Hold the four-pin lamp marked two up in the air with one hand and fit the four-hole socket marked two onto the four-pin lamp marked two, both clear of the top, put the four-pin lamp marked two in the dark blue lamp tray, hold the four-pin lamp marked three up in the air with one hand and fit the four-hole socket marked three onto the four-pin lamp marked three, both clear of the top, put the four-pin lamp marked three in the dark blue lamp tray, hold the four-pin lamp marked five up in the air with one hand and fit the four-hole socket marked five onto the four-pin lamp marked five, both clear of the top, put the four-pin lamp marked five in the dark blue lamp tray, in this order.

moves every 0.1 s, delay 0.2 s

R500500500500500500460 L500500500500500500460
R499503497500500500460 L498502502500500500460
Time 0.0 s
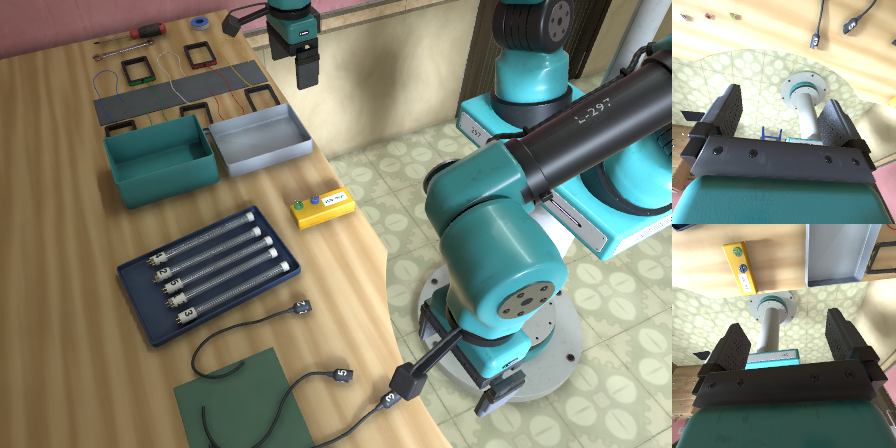C550 R480635455500600499451500587094 L534641316500600500452500588094

R496507493500500500460 L494506506500500500460
R491516486500500500462 L487513514499501501462
R486525479500499500500 L481519521498501501500
R481533472 L475525528498501501500
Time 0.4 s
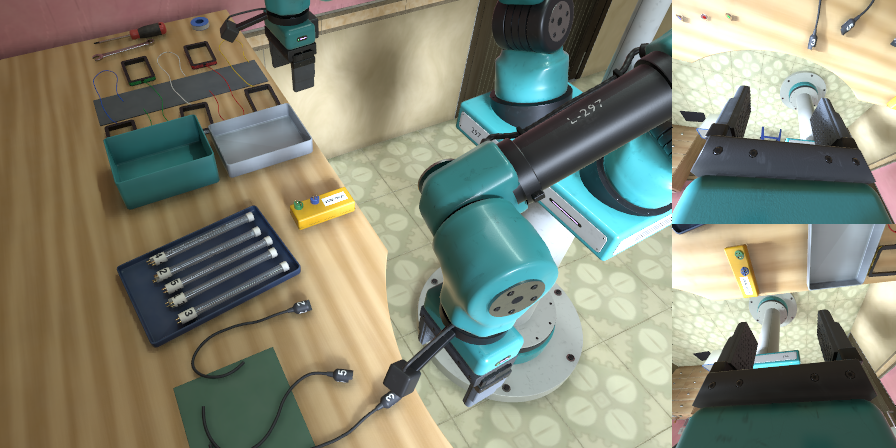C550 R478637453500600499451500587071 L532643318500600500452500588071

R478536467500499500500 L470529533498502502500
R475538465 L468531536498503502500
R473540463500499501500 L467532537498503502500
R472539464500498501500 L467532537498502503500
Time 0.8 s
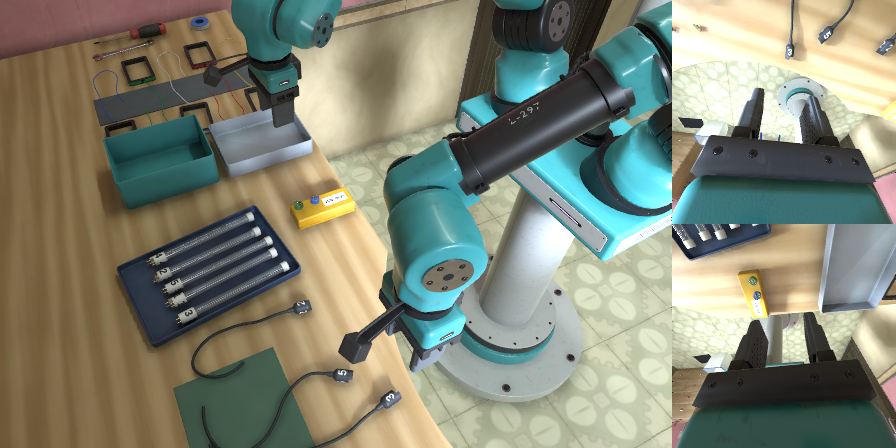C550 R470652440500600500450500587046 L521654331498600497454502589046

R471538463 L467532536498503503500
R470537463500499500500 L467532536498503504500
R469535464 L467532536499503504500
R466535463500499501500 L466533537500504504500
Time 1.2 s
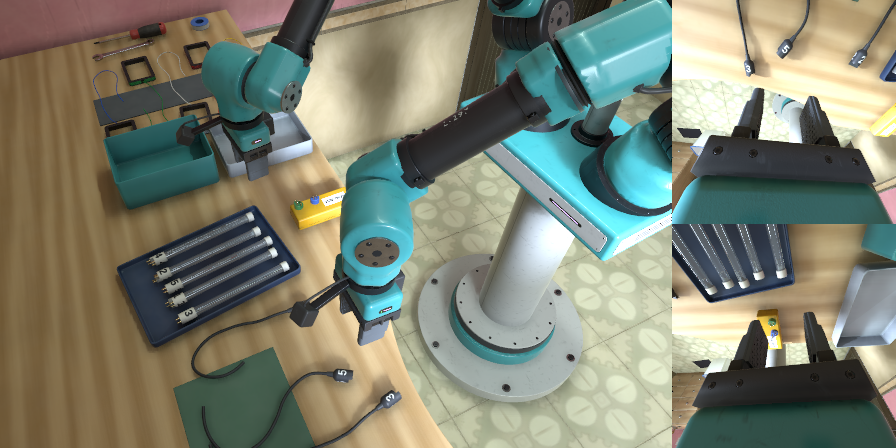C550 R458668424500600500448500586046 L506668346494600494458503591046

R466533464500498501500 L468531536500505504500
R468529465 L470529533500505504500
R472525470499499500500 L473525529500504504500
R478518476 L479519522500503504500
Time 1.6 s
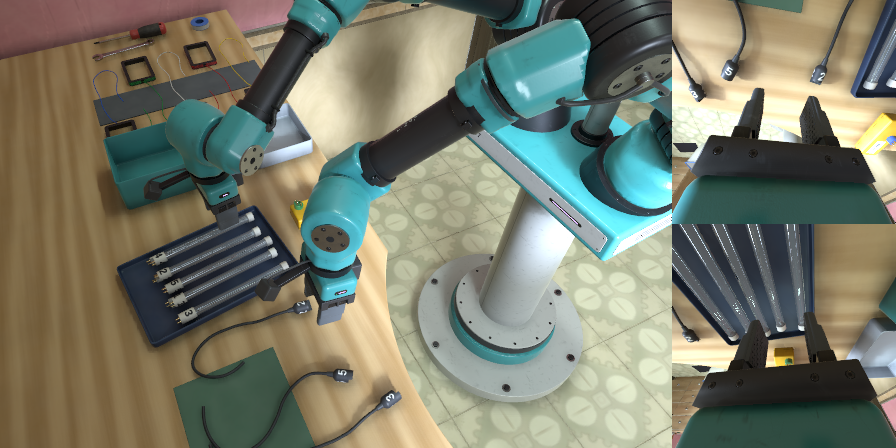C550 R444683408500600501446499584046 L492682362488599493464502593046

R484512484500499501500 L486513515501503503500
R491506490 L492507508
R496503496 L497503504
hold
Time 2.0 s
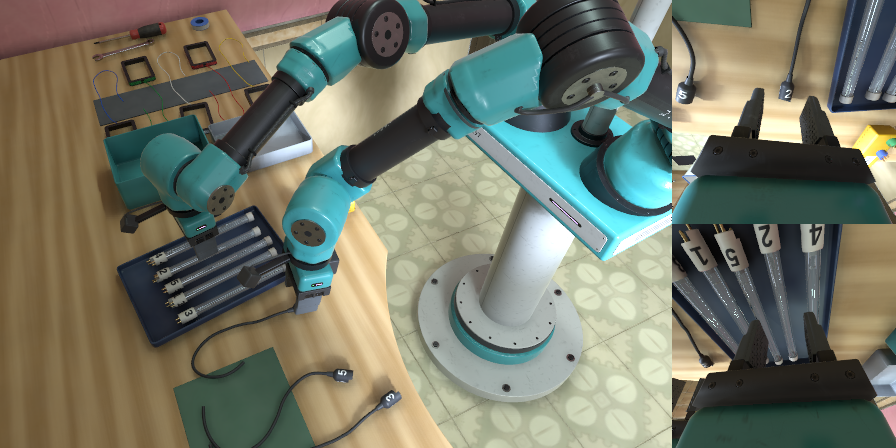C550 R436690399500600500445500584046 L484690371484599495468500595046

hold
hold
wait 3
R500501500500500500476 L499502499500500500484
R500503500 L497504499
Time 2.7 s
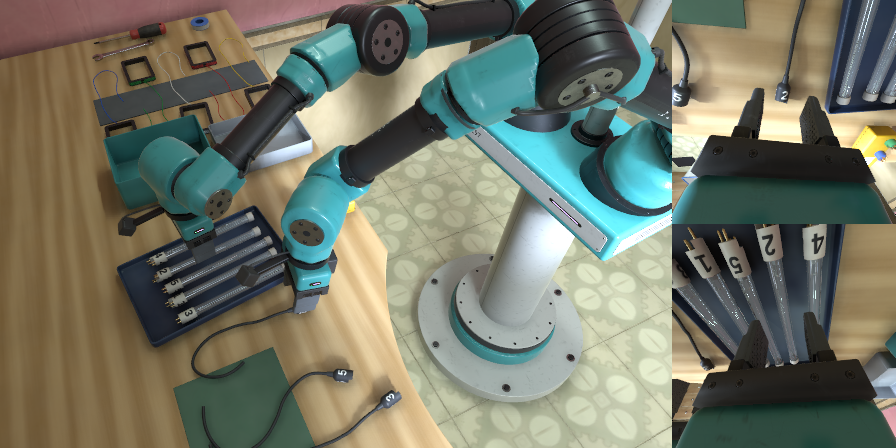C550 R435691398500600500445499584046 L483690371484598495468500595046

R500506501500501499500 L496508499500501500500
R500509501 L495511499
R499512501 L496514499
R499512500 L498515499
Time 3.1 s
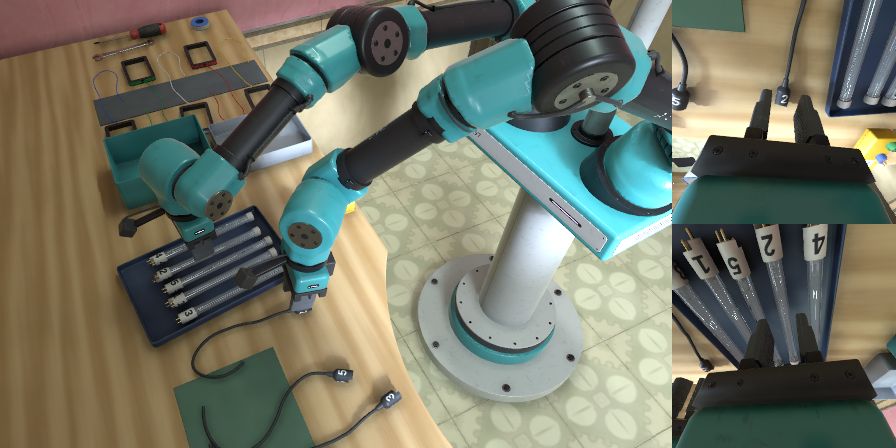C550 R435692398500600500446500584025 L482692371484599495469500595030

R500512500 L499514499
R500511500 L500513500
R500509500 L500509500
R500506500 L500505499
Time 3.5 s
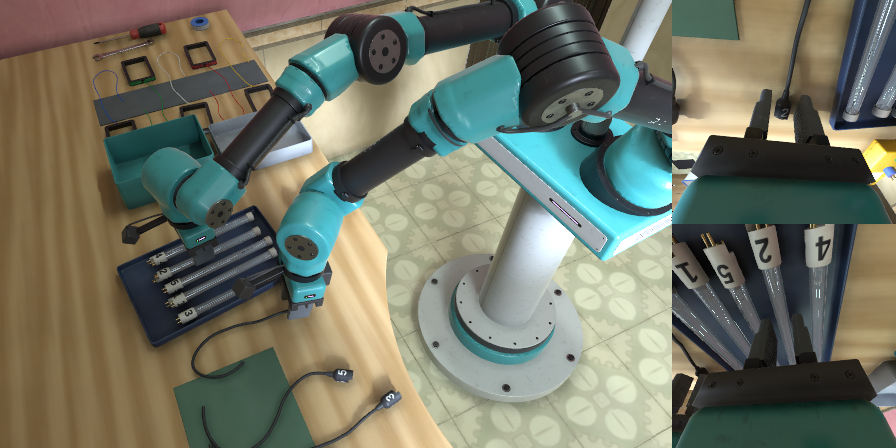C550 R435697398500600500446500584022 L481698371484599495469500595030

L500502500
L500501500
hold
R500500500499501500478 L500500500499500500470
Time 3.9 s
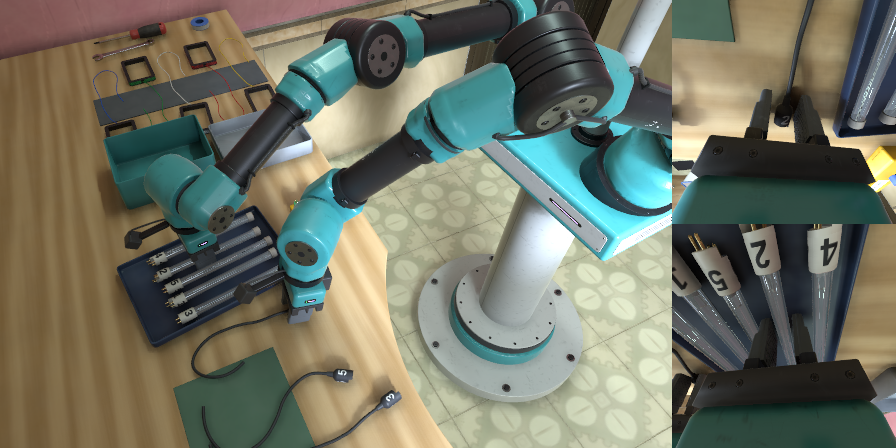C550 R435700398500600500446500584022 L481701371483598495469500595030

hold
R500500500500500500500
hold
R500500500
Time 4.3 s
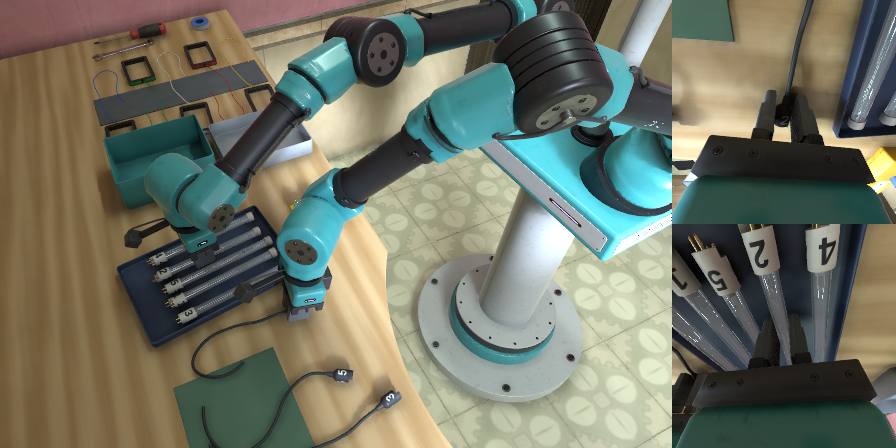C550 R435700398500600499447501585014 L481701371483598494469500595020

hold
hold
R500497500 L500495500
R501492500 L500487500
R503484502 L500476500
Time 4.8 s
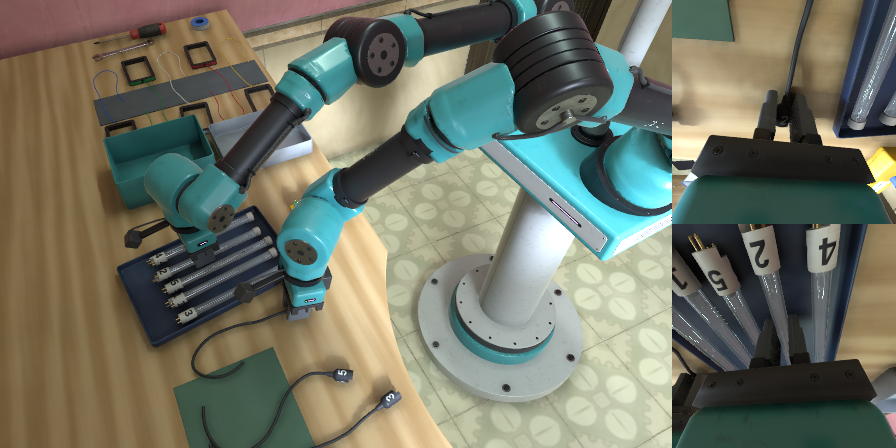C550 R435700398500600500447500584013 L481701371483598494469500595019

R507479504 L500467500501500500500
R514474506498501498500 L500460500503498499500
R522472508496501496500 L500456500505495498500
R528471508493502492500 L500459501509491496500
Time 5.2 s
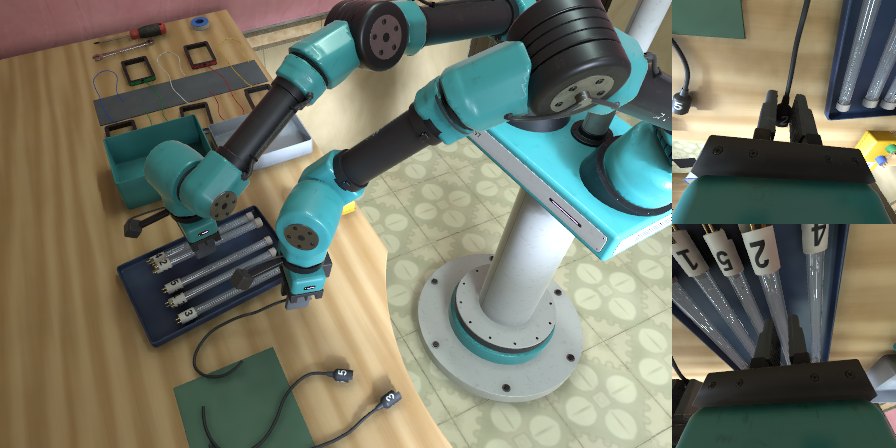C550 R437693400501600499447501585013 L481689371483598495469499595019

R533472506491503489500 L499465501514488494500
R536472503489505487500 L498471502520486493500
R536472500488505486500 L497477502524485494500
R537471498487505485500 L496479502526485496500
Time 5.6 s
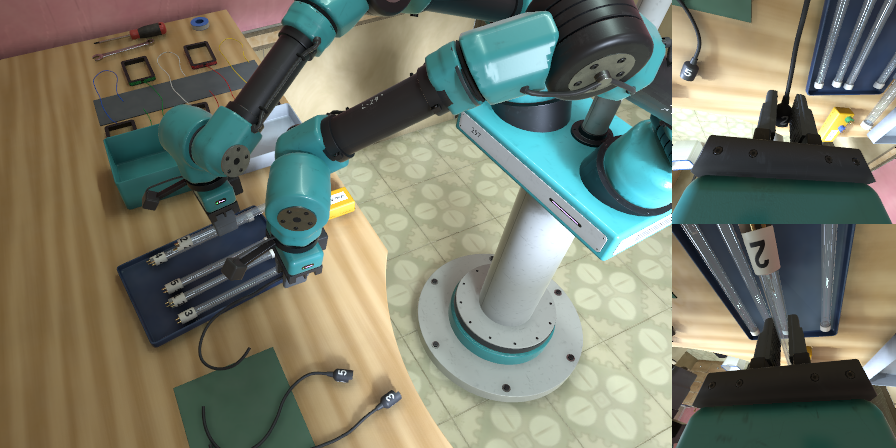C550 R450680403512599488451517586013 L481672371489599509455487588019

R536471496488505485500 L495480502527487498500
R536471493489505486500 L493483501528488501500
R536471491490506487500 L492485500529489503500
R536470490490506487500 L491487500529491506500
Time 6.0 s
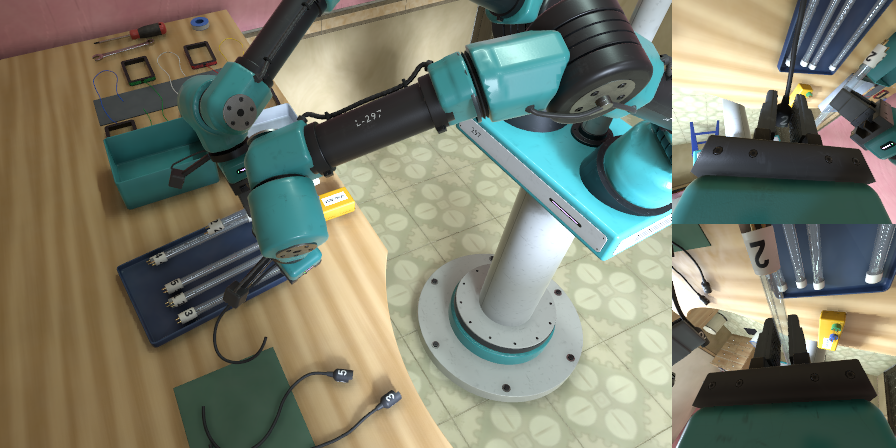C550 R466668402530590469464541584013 L479663372488589544437459566019

R535471489490505487500 L490488499528492508500
R536471486491505487500 L490490497528492511500
R535472485492505487500 L490491497527492513500
R534472484492505488500 L490493496525493515500
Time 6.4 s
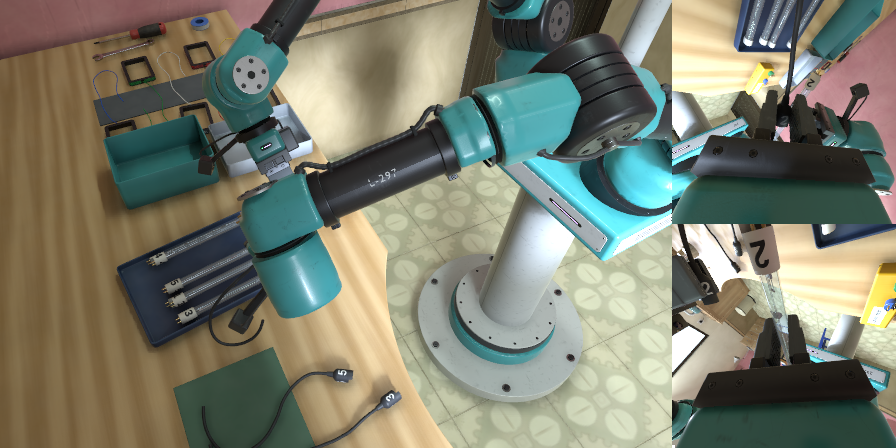C550 R482655397543578454481558579013 L475657372472561574436431533019

R534472483492506488500 L490494497523494516500
R531475484493505490500 L495495500518495513500
R527478486494504491500 L499495504513496510500
R519484489496503494500 L504495508508497506500
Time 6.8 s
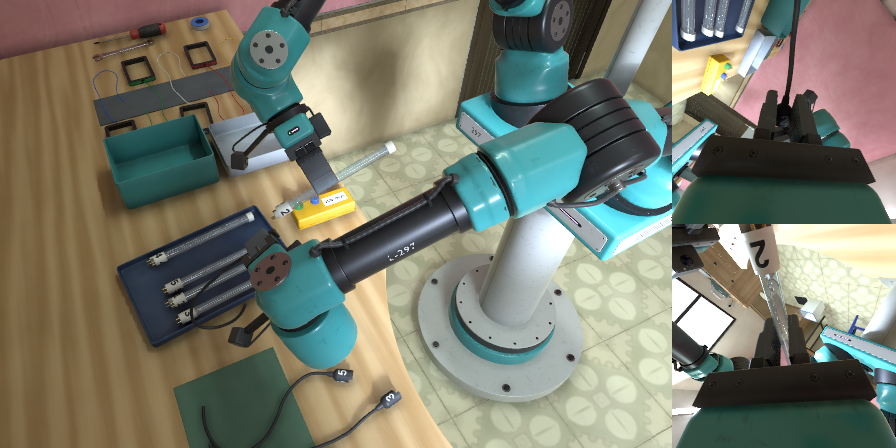C550 R497643391551564442498568573013 L471653371455525586452412500019

R512490493498502496500 L507496509504499503500
R505495496 L507496508
R501499499499500499500 L505498505500500500500
R500500500 L502499503
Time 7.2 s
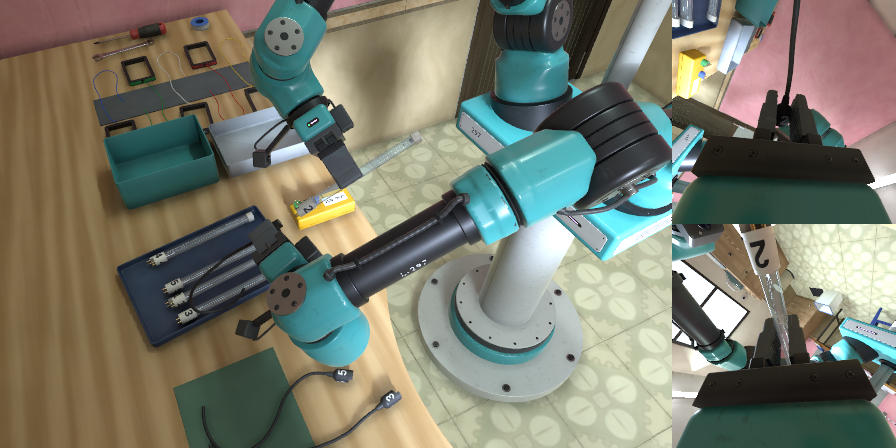C550 R504637387553557437506572570013 L472651375451512586460409490019

L500500501
hold
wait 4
L501500501
L503501502
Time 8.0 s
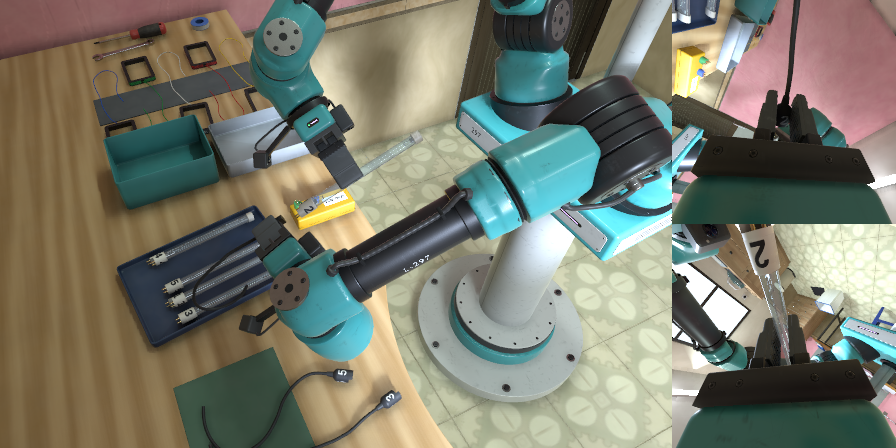C550 R504637387554556437507572569013 L473651376450512586460409490019

L505501503499500500500
L506500504499500499500
L506500504
L506500504
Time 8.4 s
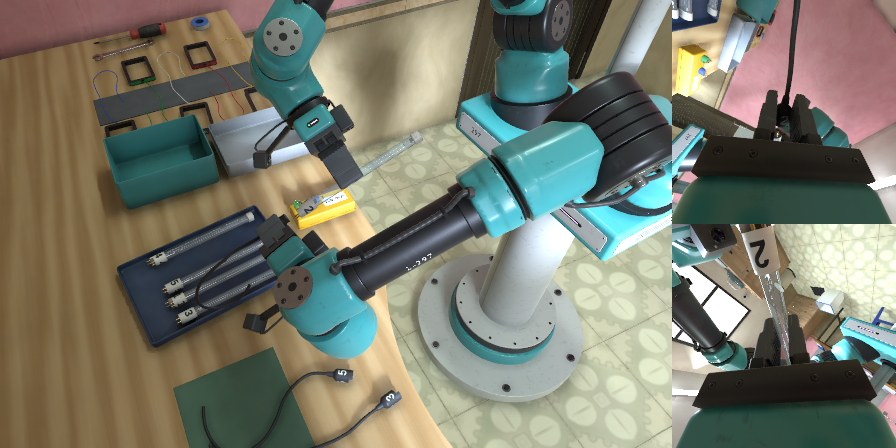C550 R504637387554556437507572569013 L475651377450513586460409490019

L504500503
L502499502
hold
L501500500
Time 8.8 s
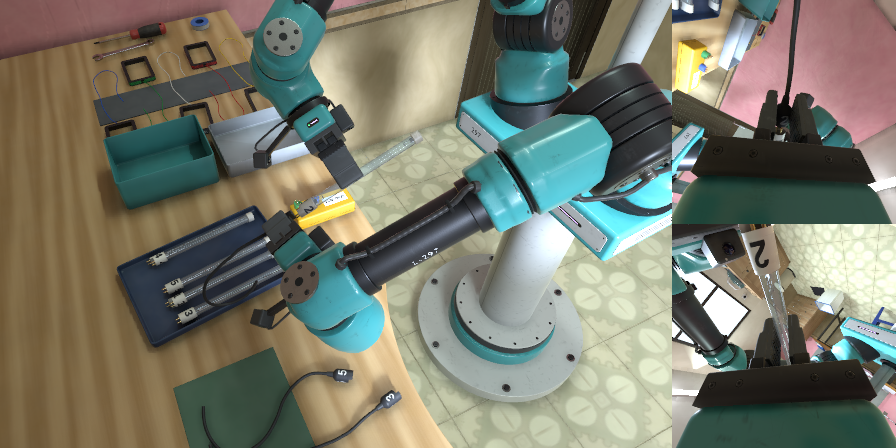C550 R504637387554556437507572569013 L477651378450513586459409490019

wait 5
L501499500
hold
L502499501
L504498502500501499500
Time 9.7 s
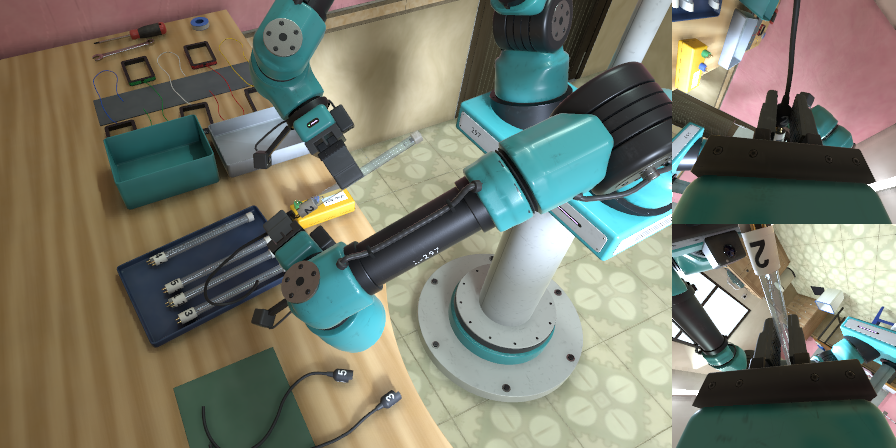C550 R505637387554556437507572569013 L477651378450513586459409491019

L505497502
L506497502
L507497503
L508496504
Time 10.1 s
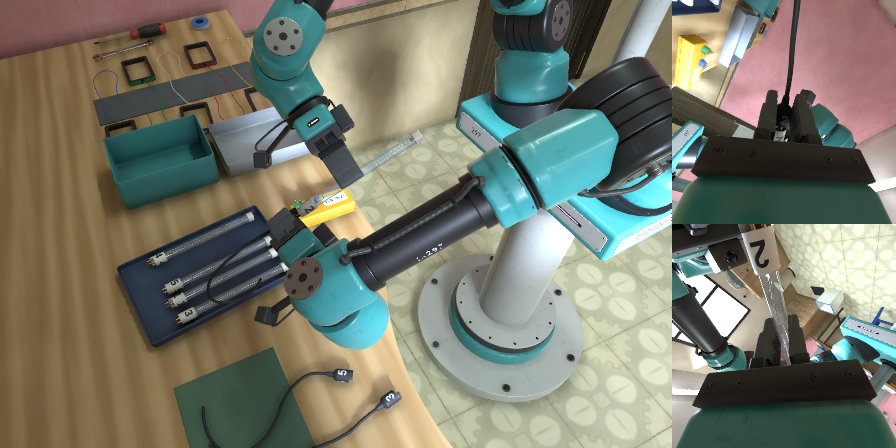C550 R505637387554556437506572569013 L479650379451514586458410491019

L508495504
L509495504
L507496504
L506496504
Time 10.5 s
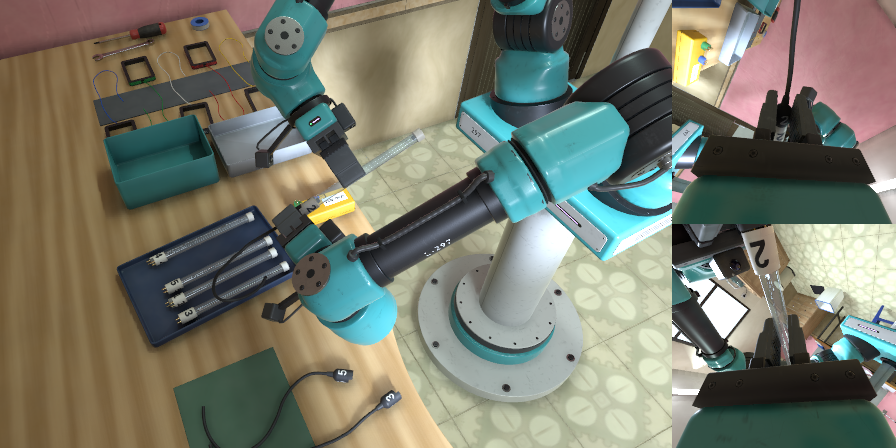C550 R505637387554555437507572569013 L481649380450515586458410491019

hold
hold
hold
L503498503
L501499502
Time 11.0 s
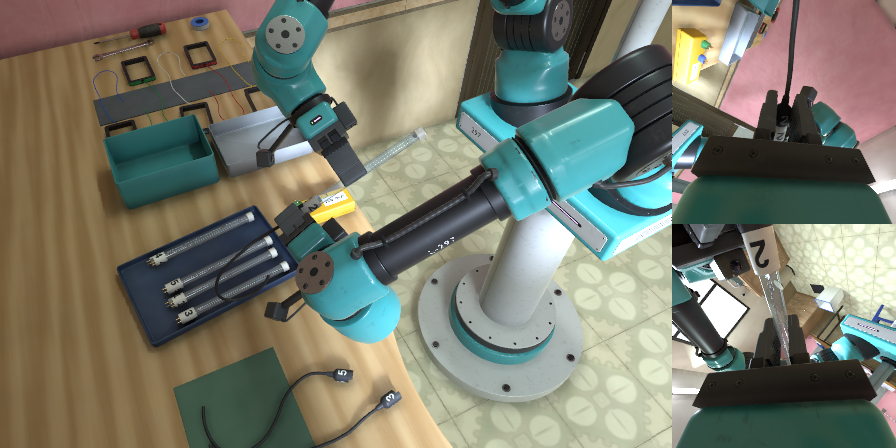C550 R506636387555555437506572569013 L481649380450515585458410491019

L498501501
L496502499
L496502499
L496502498
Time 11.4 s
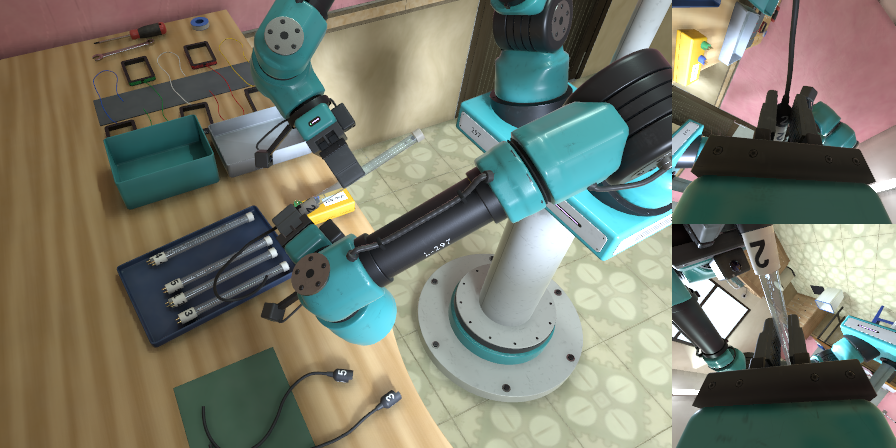C550 R505637387554556437507572569013 L480649380451514586458410491019

hold
hold
hold
hold
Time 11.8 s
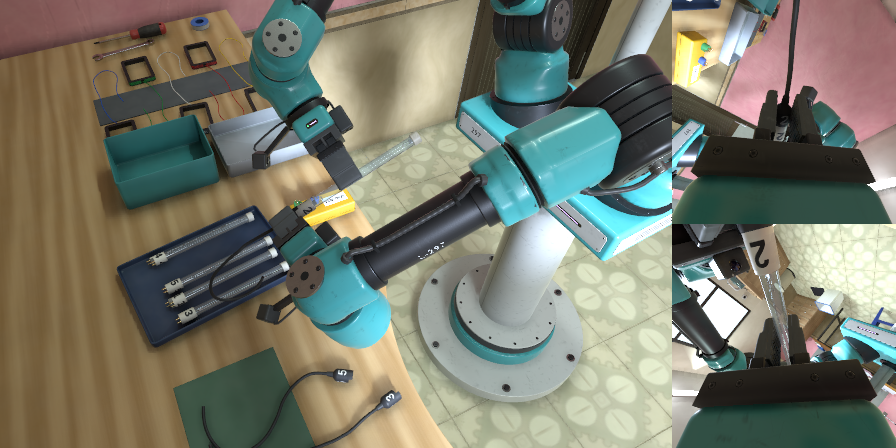C550 R504637386553556437506572569013 L479650379452514587458410491019

hold
L500500500
L501499500500499500510
L501499500500499500507
L501500500500500500500
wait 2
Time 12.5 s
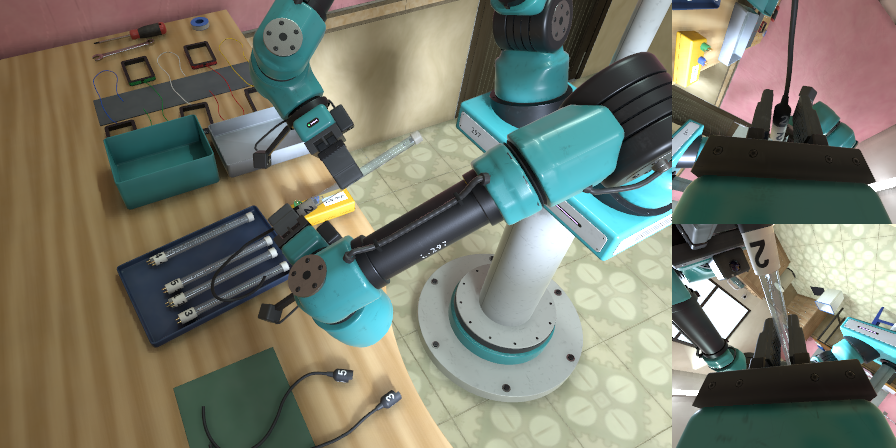C550 R504637387554556437507572569013 L480649379451514586458410491029

L501500497
L503499493
R499500500 L507498487
R497501501501499501500 L510497481
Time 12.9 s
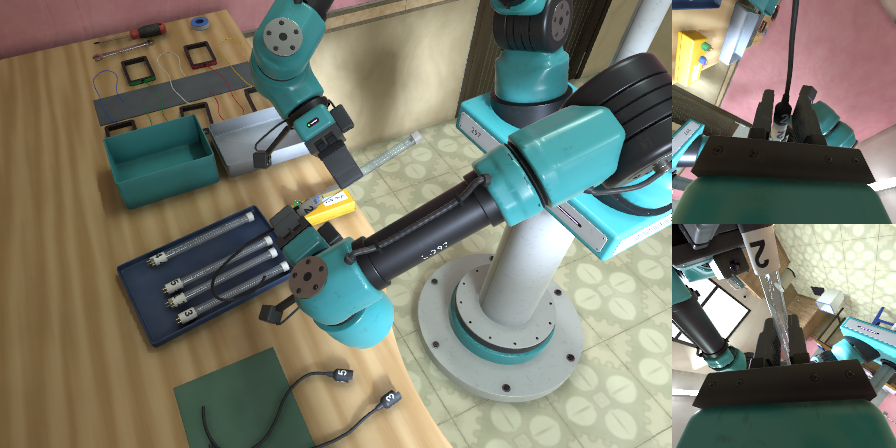C550 R504637387554556437507572569013 L480650379451514586458410491026

R490502505502498503500 L513498477498500498500
R481504510504497506500 L514498476495502495520
R470509515506495510500 L514501477490503491500
R461513518508494513500 L514504477485504487500
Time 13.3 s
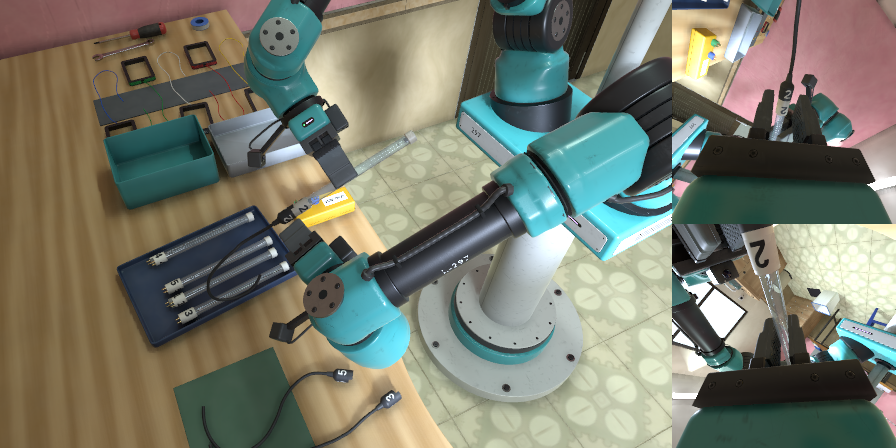C550 R501638388553559439503571571013 L485648370452517586456410493026

R454517520510493515500 L515507478481505484500
R452520519512492516500 L516511478478505483500
R451524518513492517500 L517514477476506483500
R453527514513492518500 L518516477476506485500
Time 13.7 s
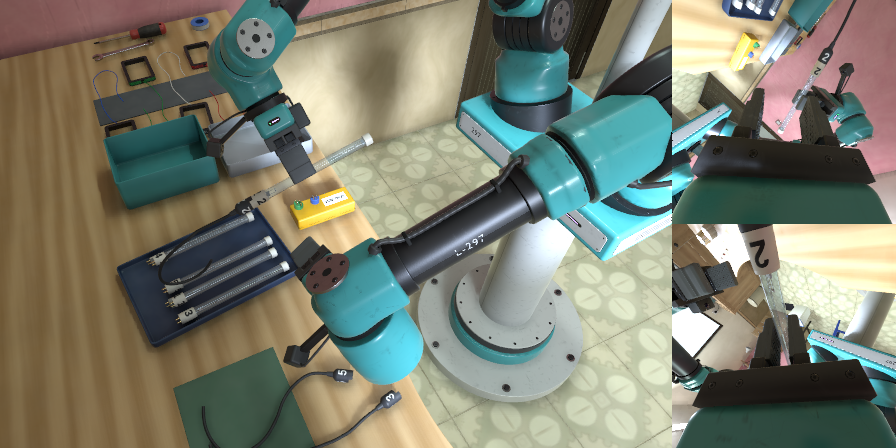C550 R483644396545576452483560578013 L492651360464545582439422516046

R452532512514492518500 L519520475474506486500
R454535509514493518500 L521523474473507488500
R456539506514493518500 L522527473472508490500
R460540502514493517500 L523530472472508493500
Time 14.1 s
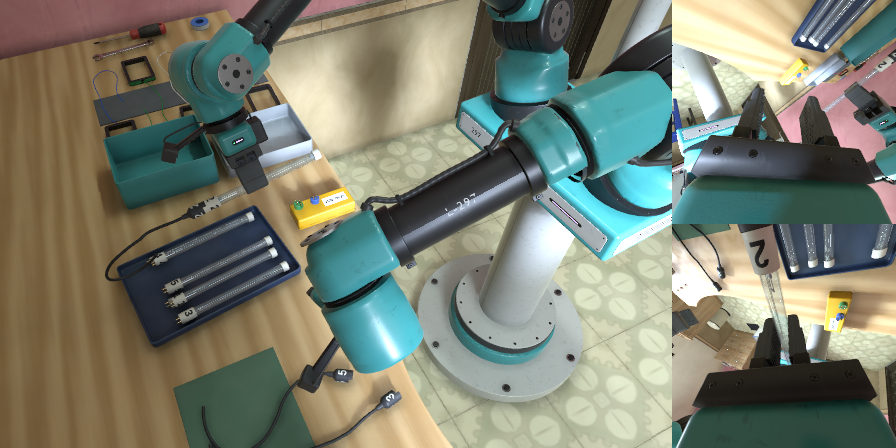C550 R463656402528592474461536585013 L500658349484577561427449546046

R463542498513495515500 L523533472472509495500
R466543495510496512500 L523535473473510497500
R472542493507497509500 L522534475476510499500
R479535492504498506500 L519529479481509500500
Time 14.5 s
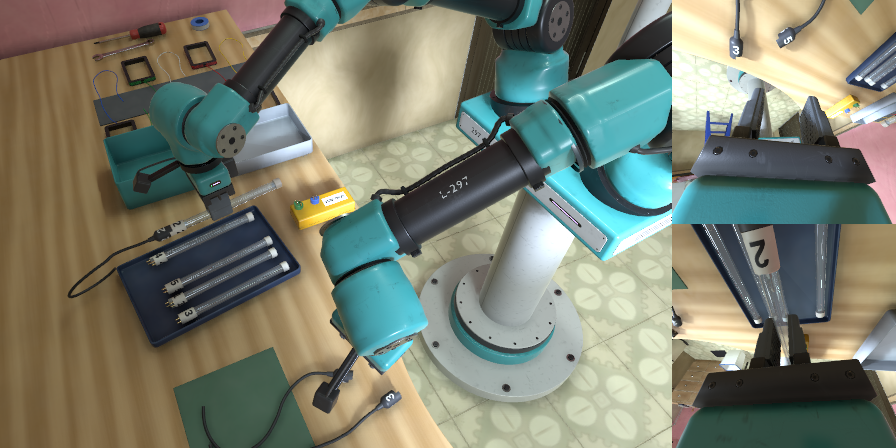C550 R445674403507600494448509585013 L510672337498597526431480570046

R486526493 L513522485486508501500
R492516496 L507515492492505501500
R496507498 L504508497
L502503499499501500500
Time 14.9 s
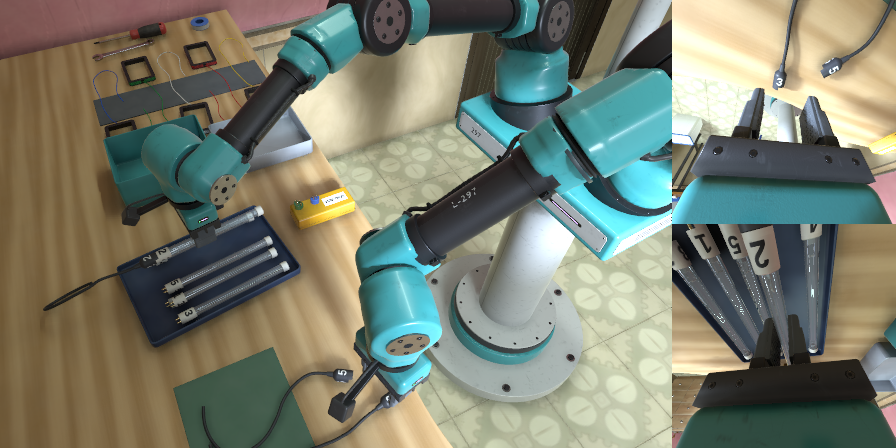C550 R437687400501600499446501584013 L517683329500600502441499580046

hold
L500500500
R500500500
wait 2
R500502500
